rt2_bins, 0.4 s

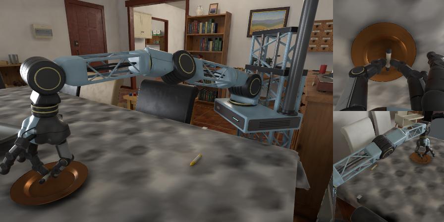R 931 439 51, 13 -4 -99, 96 -24 13, 8, tips 0 -18 176, 30 106 170, 0 13 178, -30 106 171. Camera 687 977 393, -18 -93 -31, -98 18 1

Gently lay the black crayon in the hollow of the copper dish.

0 124 128 121 128 128 128 255 128 127 128 128 133 124 128 129 128 128 135 124
